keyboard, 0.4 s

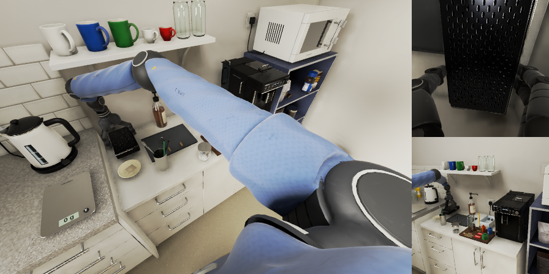R -507 681 699, 10 99 5, -82 11 -57, 124, tips 0 -75 177, 15 72 179, -15 71 178. Base. Head -34 44. Camera 743, 0 69 72, 100 0 0

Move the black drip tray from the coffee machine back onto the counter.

> a4 f13 w8 e1 x15
